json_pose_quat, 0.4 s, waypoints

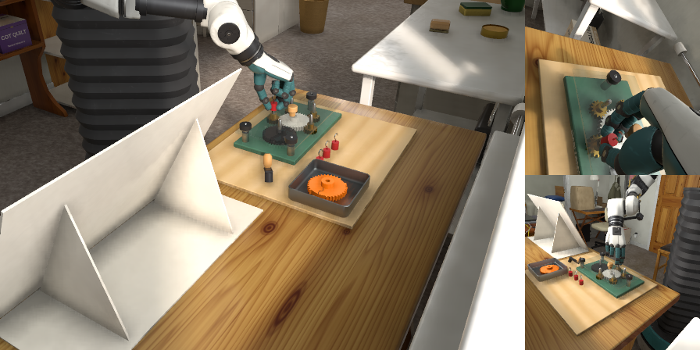R 363 -407 64, 0 0 -100, 95 32 0, 6, tips 16 38 123, 24 59 124, 6 59 124, -10 42 56, -22 42 51. Base. Camera 305 -1421 550, 3 83 -56, 100 -3 1
{"arm": {"position": [0.363, -0.407, 0.064], "rotation": [0.002, 0.585, 0.811, 0.000], "gripper": 0.006, "thumb": [0.016, 0.038, 0.123], "index": [0.024, 0.059, 0.124], "middle": [0.006, 0.059, 0.124], "ring": [-0.010, 0.042, 0.056], "little": [-0.022, 0.042, 0.051]}, "base": [0.000, 0.000, 0.000]}

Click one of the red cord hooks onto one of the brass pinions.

{"arm": {"position": [0.363, -0.408, 0.067], "rotation": [0.001, 0.586, 0.811, -0.002], "gripper": 0.000, "thumb": [0.015, 0.049, 0.119], "index": [0.023, 0.054, 0.123], "middle": [0.005, 0.054, 0.122], "ring": [-0.011, 0.042, 0.056], "little": [-0.021, 0.041, 0.052]}}
